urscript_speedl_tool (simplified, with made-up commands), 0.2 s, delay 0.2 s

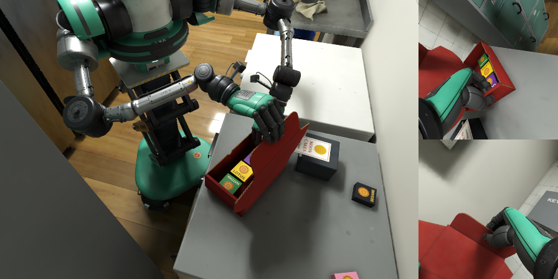R 165 454 373, 55 69 -47, 53 -72 -44, 0, tips 14 40 124, 18 53 125, 3 52 126, -13 52 122, -28 55 110. L 181 654 498, 15 98 -13, 66 0 75, 6, tips 15 -37 124, 21 -57 125, 4 -58 125, -12 -58 122, -28 -55 109. Base. Camera 720, 0 79 61, 100 0 0

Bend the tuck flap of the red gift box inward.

right: speedl(in_tool([0.003, -0.080, -0.001, -0.26, 0.01, 0.00]), a=5)
right: rq_move(255)
right: set_thumb([-0.020, -0.128, 0.065])
right: set_index([-0.005, 0.060, 0.029])
right: set_middle([-0.002, 0.040, 0.022])
right: set_ring([-0.006, 0.026, 0.009])
right: set_little([-0.011, 0.024, 0.011])
left: speedl(in_tool([0.000, 0.000, 0.000, 0.00, 0.00, 0.00]), a=5)
left: rq_move(255)
left: set_thumb([0.003, -0.015, -0.004])
left: set_index([0.001, 0.011, -0.001])
left: set_middle([0.000, 0.000, 0.000])
left: set_ring([0.000, 0.000, 0.000])
left: set_little([0.000, 0.000, 0.000])
set_base([0.000, 0.000, 0.00])
